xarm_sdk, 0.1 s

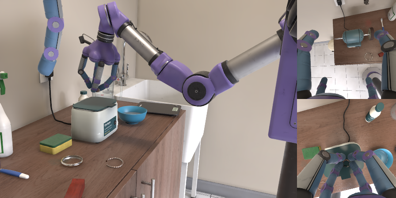R 748 -265 187, 27 -5 -96, -77 -61 -18, 20, tips 0 -17 177, 18 0 176, 4 22 179, -24 -4 179. L 471 415 425, 49 18 -85, 64 -74 22, 195, tips 0 110 179, 110 0 179, 0 -110 179, -110 0 179. Camera 95 673 442, 40 -88 -26, -90 -43 5
right.set_servo_cartesian([747.8, -264.8, 187.4, -169.2, -11.8, -54.2])
right.set_gripper_position(89)
right.move_thumb(0.0, -17.5, 176.6)
right.move_index(18.5, 0.0, 175.9)
right.move_middle(4.0, 22.5, 178.7)
right.move_ring(-23.6, -4.2, 178.5)
left.set_servo_cartesian([471.4, 415.3, 424.9, 165.8, -28.5, 47.7])
left.set_gripper_position(850)
left.move_thumb(0.0, 109.8, 178.8)
left.move_index(109.9, 0.0, 178.8)
left.move_middle(0.0, -109.9, 178.8)
left.move_ring(-109.9, 0.0, 178.8)

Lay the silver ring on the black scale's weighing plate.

right.set_servo_cartesian([737.3, -321.2, 186.5, -169.1, -12.3, -61.2])
right.set_gripper_position(26)
right.move_thumb(0.0, -17.3, 176.5)
right.move_index(18.7, 0.0, 176.0)
right.move_middle(-0.3, 16.0, 175.8)
right.move_ring(-17.3, 0.0, 175.7)
left.set_servo_cartesian([471.1, 415.5, 424.9, 165.9, -28.5, 47.7])
